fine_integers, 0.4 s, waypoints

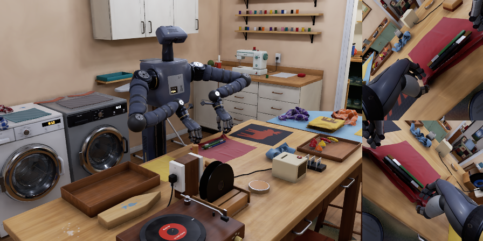R 352 -82 45, -2 0 -100, 99 17 -1, 24, tips 15 27 124, 21 66 125, 4 67 125, -13 67 122, -27 69 109. L 366 143 48, -2 0 -100, -98 18 2, 24, tips 15 -27 124, 21 -66 125, 4 -66 125, -13 -67 121, -28 -68 110. Base. Camera 1618 -1371 734, -70 65 -30, 69 73 -2
35249,-8198,4507,-20129,-23933,117,2416,1524,2739,12416,2089,6625,12521,405,6685,12507,-1267,6691,12165,-2736,6903,10893,36629,14309,4761,19995,-24072,-203,2410,1518,-2714,12442,2102,-6610,12528,434,-6638,12541,-1276,-6660,12123,-2752,-6844,10951,0,0,0

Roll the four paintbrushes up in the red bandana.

33585,-3195,4315,-21554,-22385,455,2419,1517,2740,12410,2083,6662,12522,425,6698,12528,-1268,6688,12141,-2728,6911,10890,40561,21517,5733,19015,-24982,-36,2402,1494,-2642,12442,2121,-6690,12603,431,-6666,12555,-1280,-6666,12120,-2748,-6863,10952,-1,0,-1
